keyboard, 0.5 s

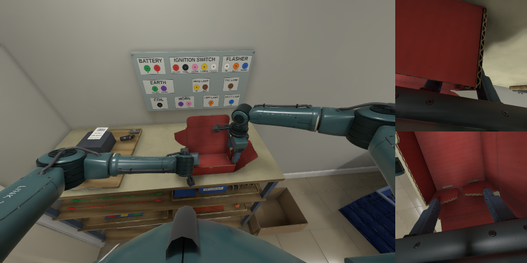R 158 478 399, 0 100 1, -9 -1 100, 74. L -57 517 406, -6 70 71, -100 0 -9, 46. Base. Camera 553, 0 66 75, 100 0 0

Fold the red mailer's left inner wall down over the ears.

R> f1 s2 x5 L> r2 x46
